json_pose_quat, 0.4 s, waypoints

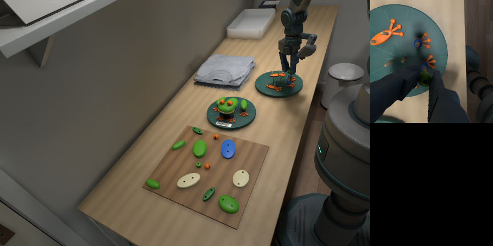R 288 -379 107, -8 6 -100, -83 56 10, 20. Base. Camera 302 673 748, 38 -65 -66, -92 -35 -18
{"arm": {"position": [0.288, -0.379, 0.107], "rotation": [0.022, 0.469, -0.882, -0.044], "gripper": 0.020}, "base": [0.000, 0.000, 0.000]}

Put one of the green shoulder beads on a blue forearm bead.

{"arm": {"position": [0.287, -0.379, 0.099], "rotation": [0.019, 0.469, -0.882, -0.040], "gripper": 0.015}}
